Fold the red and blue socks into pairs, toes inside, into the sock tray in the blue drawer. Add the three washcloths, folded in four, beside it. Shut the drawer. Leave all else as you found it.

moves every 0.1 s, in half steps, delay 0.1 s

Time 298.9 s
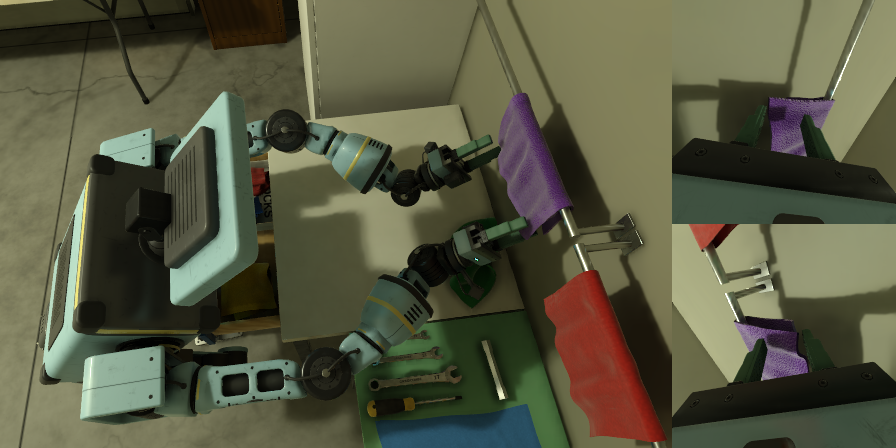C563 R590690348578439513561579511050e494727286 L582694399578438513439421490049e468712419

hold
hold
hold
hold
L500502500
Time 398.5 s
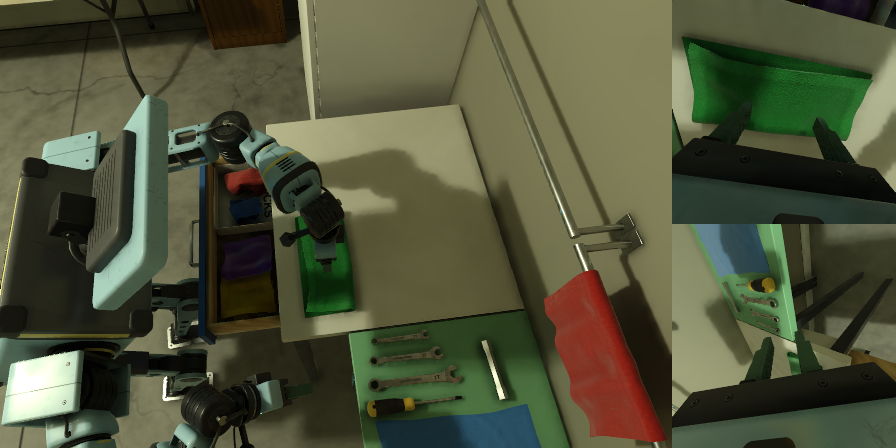C563 R483741279568570523431571487030e413720199 L491759363500600503489497599086e437713415

hold
R500500500
hold
L500502500500500500504
L498506500
L498514500
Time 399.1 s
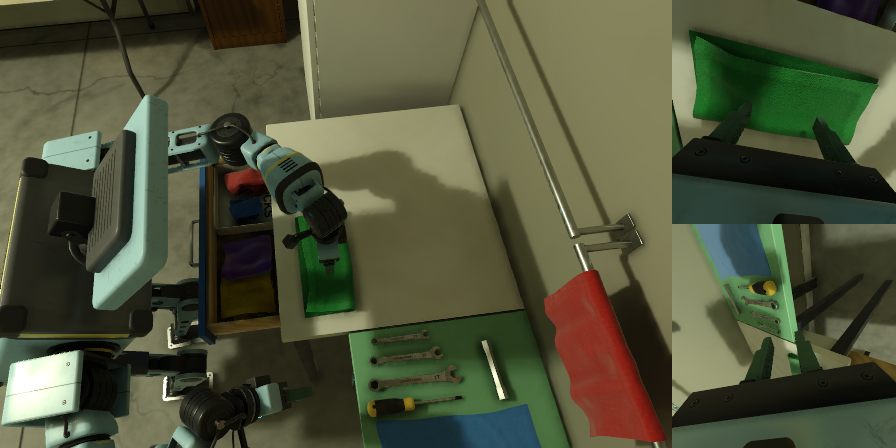C563 R483740278568570522431571487030e412720198 L492759362500600501485499599088e437714415

L498520500
L496526499498500500500
L496530499
L496530501
L496522499
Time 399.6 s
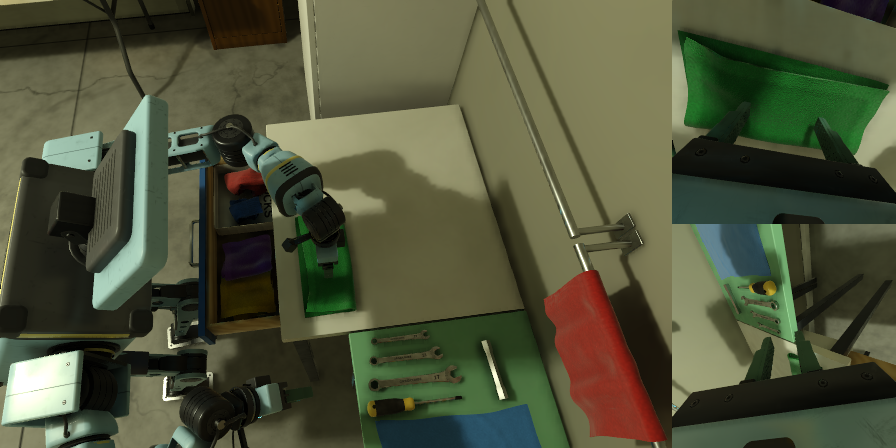C563 R483740278568570522431571487030e412720198 L491764362500600500485500599090e437718416

L496516497
L498508500
hold
hold
hold
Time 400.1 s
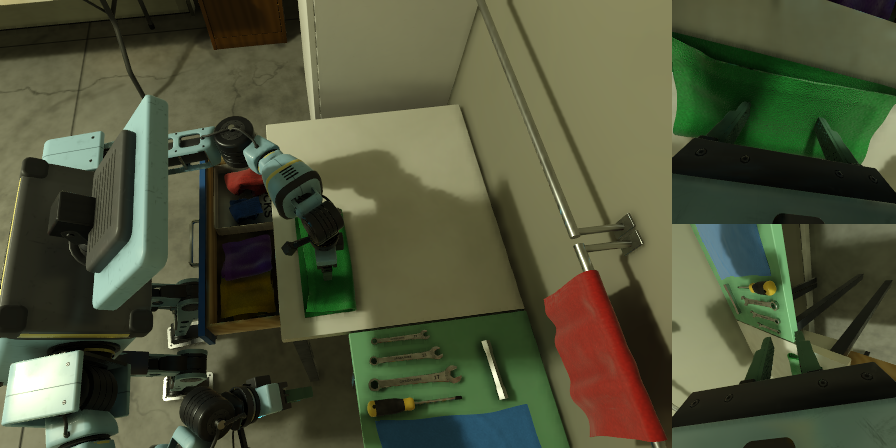C563 R483740278568570522431571487030e412720198 L490769362500600500485500599090e437720417

L500502500
L500504500
L500506500
L500508500
L500508500
L500508500
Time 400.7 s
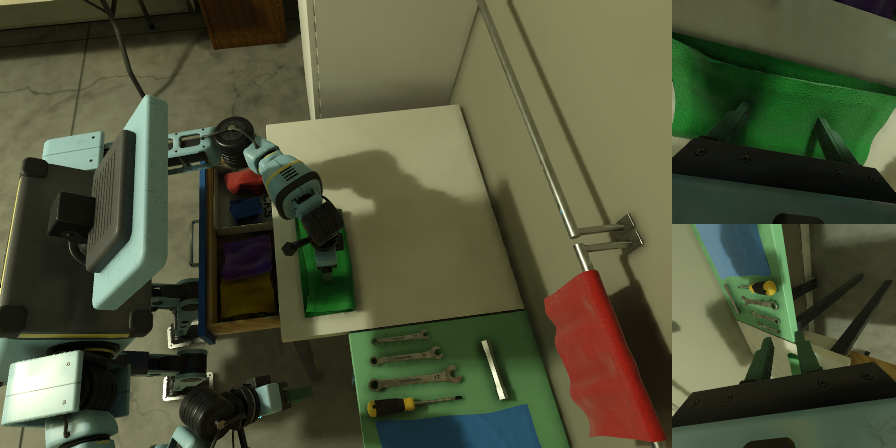C563 R483740278568570522431571487030e412720198 L490769362500600500485500599090e437720417

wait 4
L500506500500500500492
L500508500
hold
hold
L500506500500500500494
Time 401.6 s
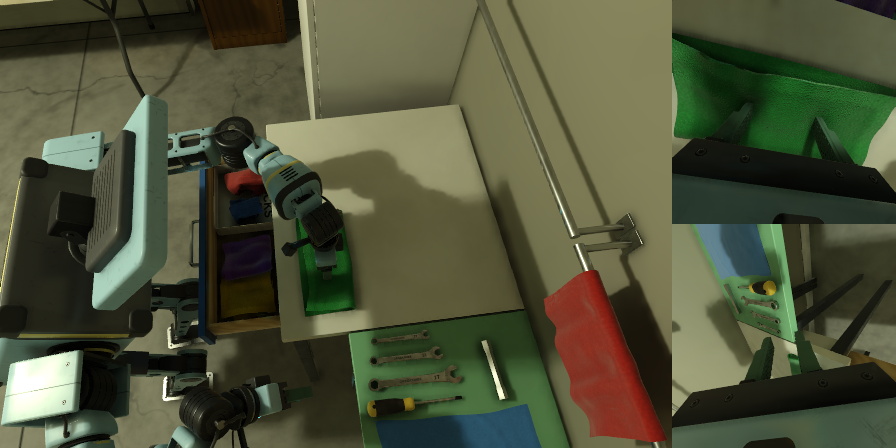C563 R483740278568570522431571487030e412720198 L490770361500600500485500599082e437720417

hold
hold
L500508500
L500508500500500500494
hold
hold
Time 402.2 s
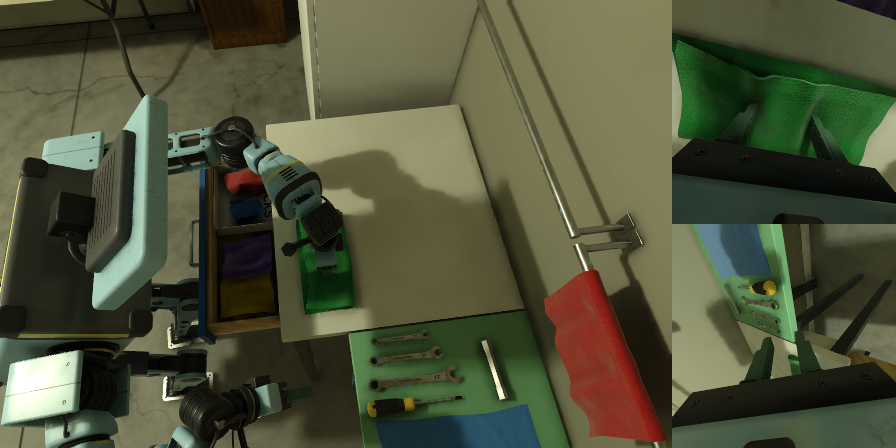C563 R483740278568570522431571487030e412720198 L490770361500600500485500599071e437720417

hold
L500508500500500500493
hold
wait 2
L500506502500498502494
hold
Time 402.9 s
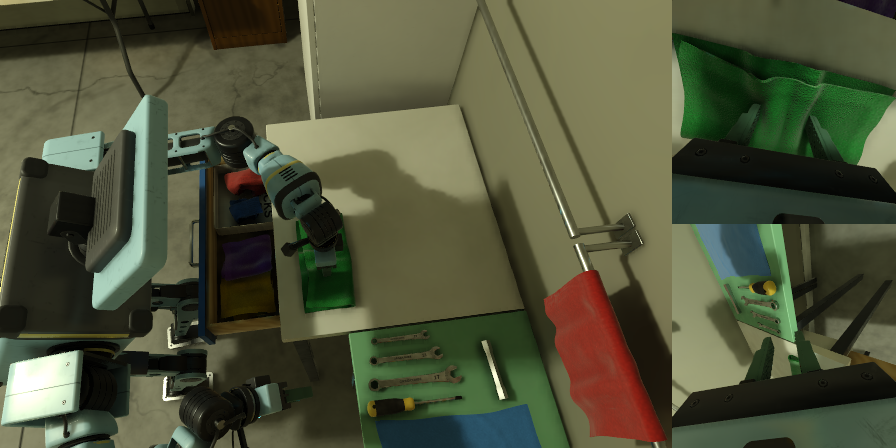C563 R483740278568570522431571487030e412720198 L490770361501600500485500599064e437720417

L500508500500500500500
hold
L500508500500500500494
hold
hold
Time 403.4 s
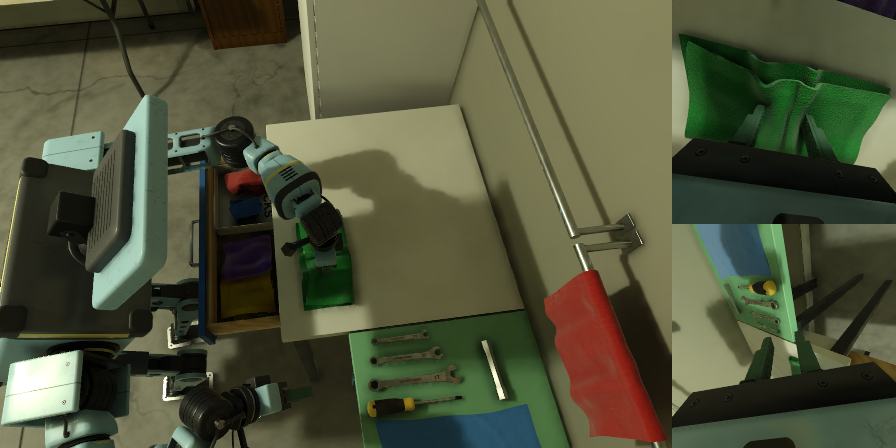C563 R483740278568570522431571487030e412720198 L490770362501600500485500599052e437720417

hold
L500508500500500502494
hold
hold
hold
L500508500500500500493
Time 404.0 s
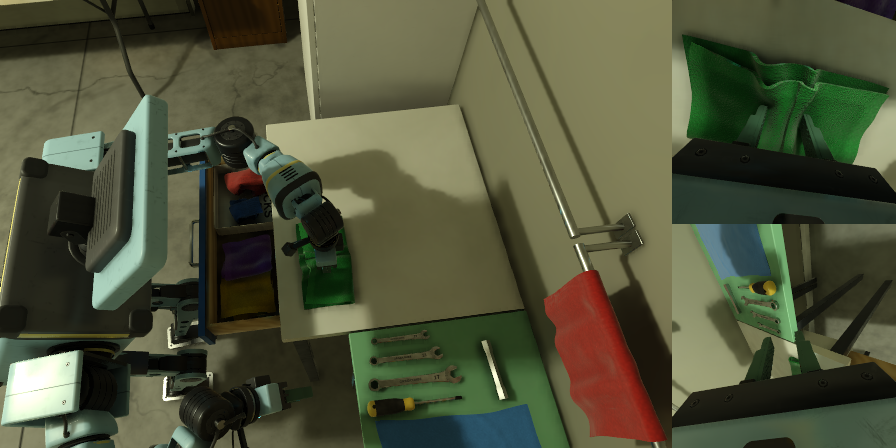C563 R483740278568570522431571487030e412720198 L490770362500600499485501599047e437721417

hold
hold
hold
L500506500500500500494
hold
L500508500
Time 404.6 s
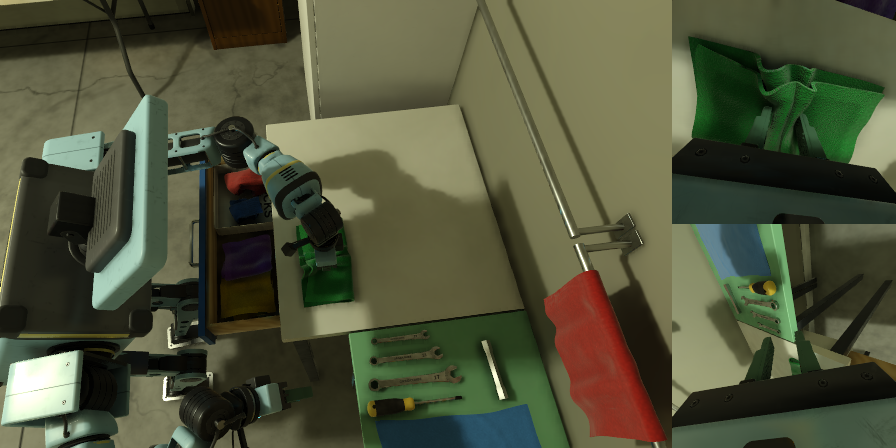C563 R483740278568570522431571487030e412720198 L490770361501600499485501599035e437720417

hold
L500508500500500500494
hold
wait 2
L500508502500500502493
hold
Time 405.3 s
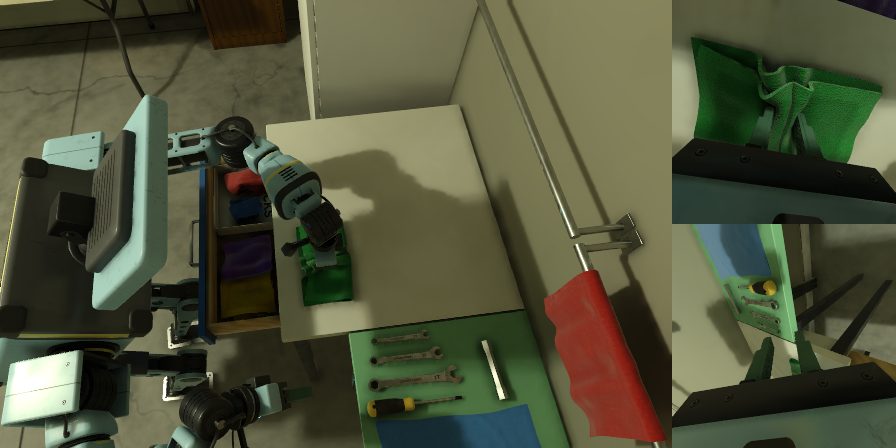C563 R483740278568570522431571487030e412720198 L490770361501600499485501599023e437721417

hold
hold
L500508500502500500493
hold
hold
hold
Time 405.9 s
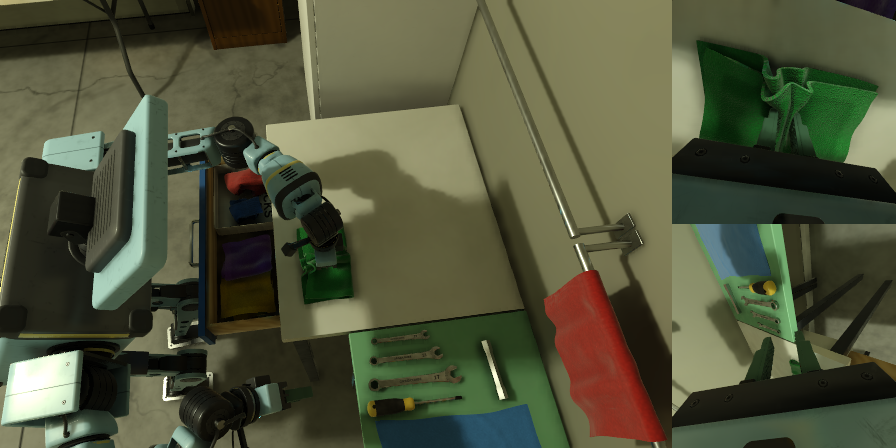C563 R483740278568570522431571487030e412720198 L490770361500600500485500599017e437720417

L500508500500500500493
hold
hold
hold
L500506500500500502493
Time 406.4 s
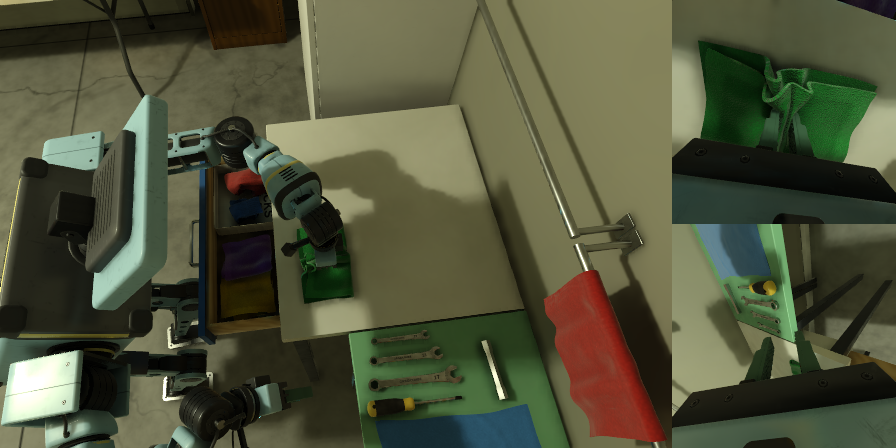C563 R483740278568570522431571487030e412720198 L490770361501600500485500599014e437720417

L500508500500500502493
L500508500500500500494
L500508500500500500494
L500508502500500500494
hold
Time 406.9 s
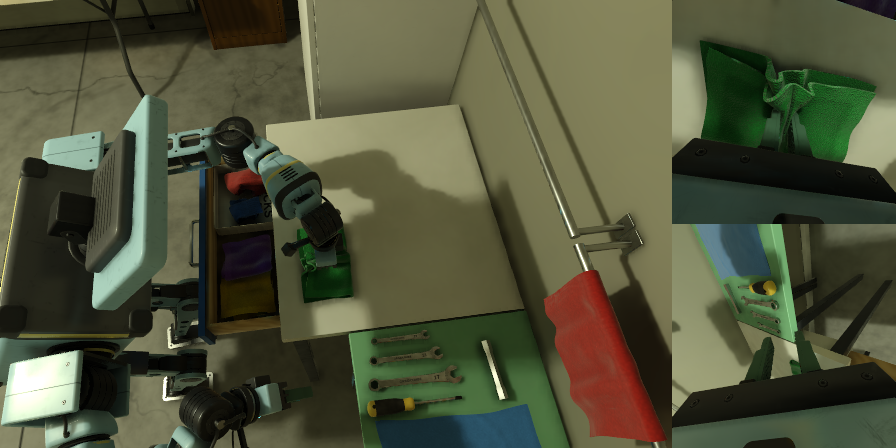C563 R483740278568570522431571487030e412720198 L490770361500600500485501599012e437721417

hold
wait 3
L500498500
L502494500
L500486500
L500476500
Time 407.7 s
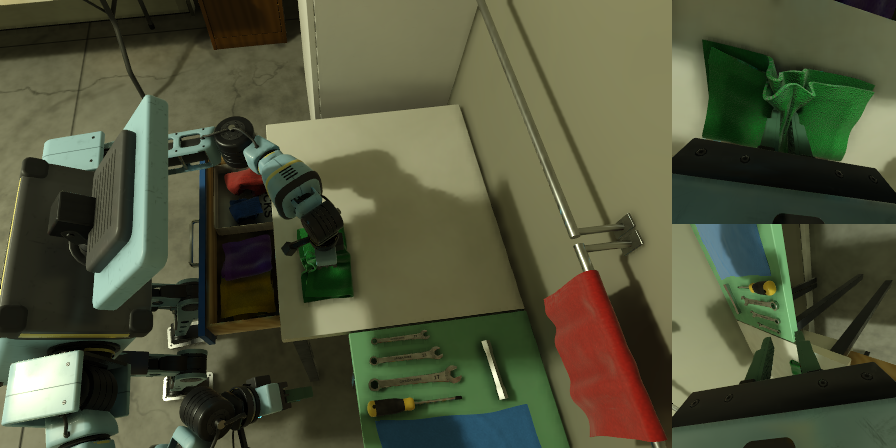C563 R483740278568570522431571487030e412720198 L491769362500600500485500599011e437720417

L500468502502500500500
L498466500
L498466500
L498464500500498502500
L496462501
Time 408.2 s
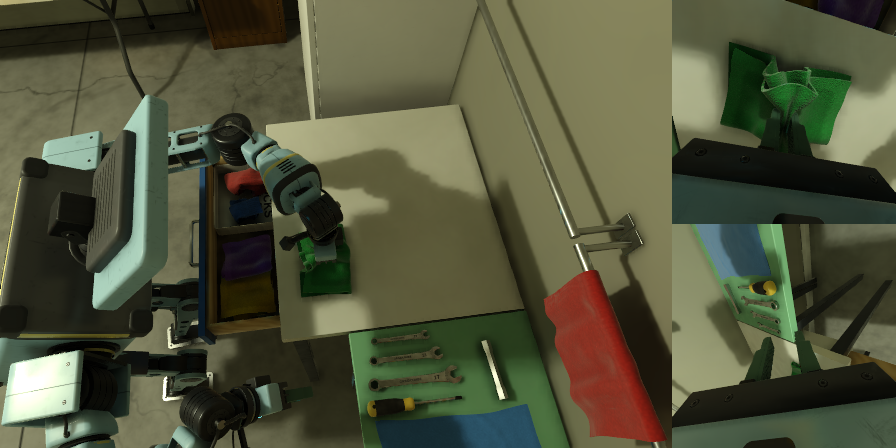C563 R483740278568570522431571487030e412720198 L490760362500600500484500599011e437716417

L494462501
L494462501
L492460501502502500500
L488460500e496474499
L486458501e493470505
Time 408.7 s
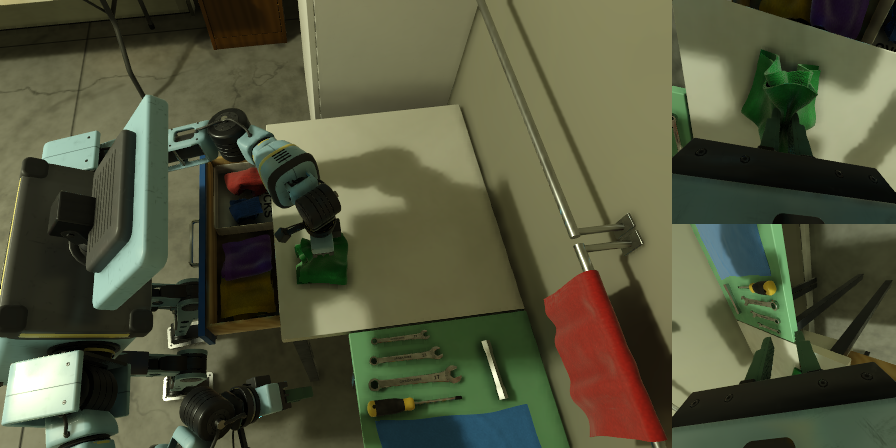C563 R483740278568570522431571487030e412720198 L488750362499600501485499599011e436711416

L487466502
L492476501
L496490499
L498496500
hold
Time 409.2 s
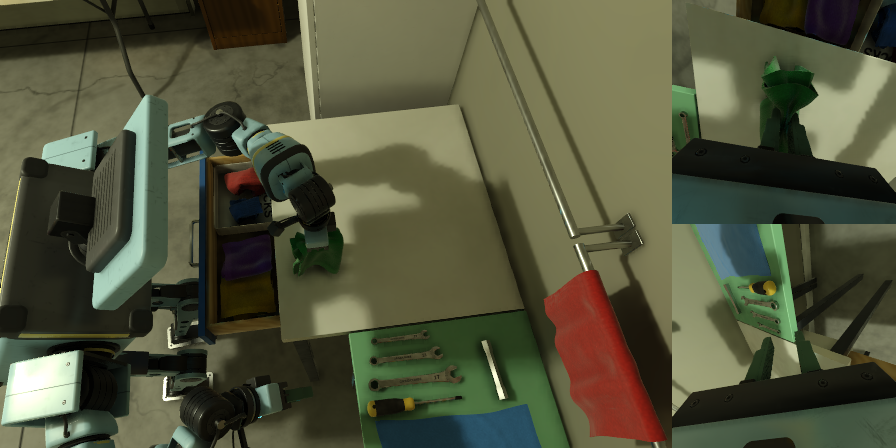C563 R483740278568570522431571487030e412720198 L486743362499600501485499599011e435707417

hold
hold
hold
hold
hold
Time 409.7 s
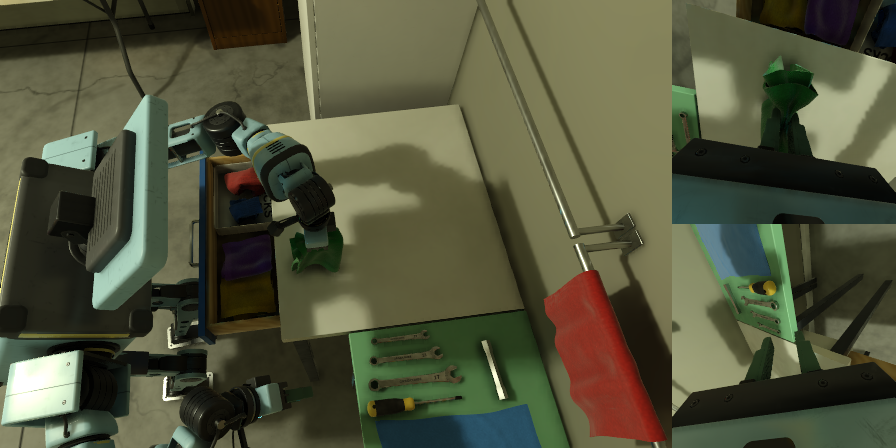C563 R483740278568570522431571487030e412720198 L486743362499600501485499599011e435707417

hold
hold
hold
hold
hold
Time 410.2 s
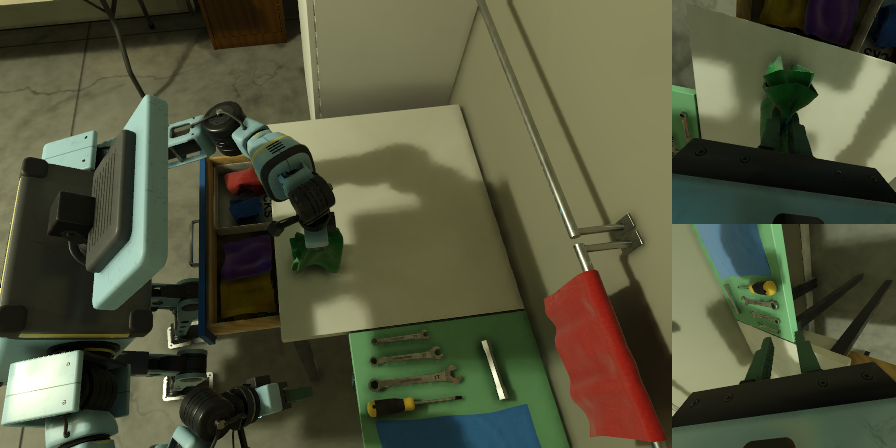C563 R483740278568570522431571487030e412720198 L486743362499600501485499599011e435707417

hold
hold
hold
hold
hold
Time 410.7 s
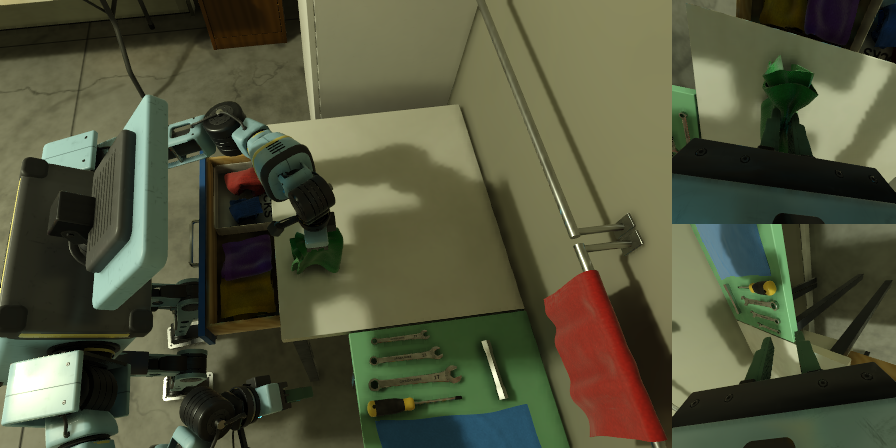C563 R483740278568570522431571487030e412720198 L486743362499600501485499599011e435707417

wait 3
L490498500
L478496500498500500500
L464494499496500499500e491490529
L456494498e483480536
L450496497496500499500e486480532
